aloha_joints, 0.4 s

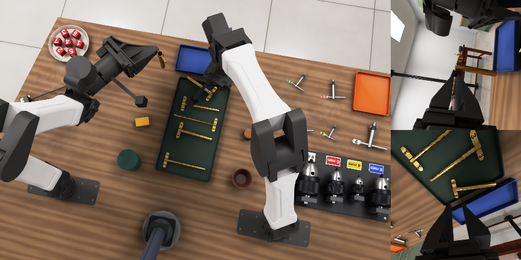R joints 30 35 75 63 96 52, 419 -72 49, 16 -3 -99, 38 92 4, 24. L joints 14 5 150 -65 68 90, 439 97 171, 80 -59 0, 0 1 -100, 8. Camera 92 -77 943, 21 4 -98, 19 -98 0
[0.244, 0.091, 2.612, -1.131, 1.179, 1.564, 0.10, 0.524, 0.604, 1.306, 1.107, 1.674, 0.914, 0.32]

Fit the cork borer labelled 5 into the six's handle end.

[0.244, 0.091, 2.612, -1.131, 1.179, 1.564, 0.00, 0.524, 0.607, 1.313, 1.080, 1.663, 0.938, 0.32]
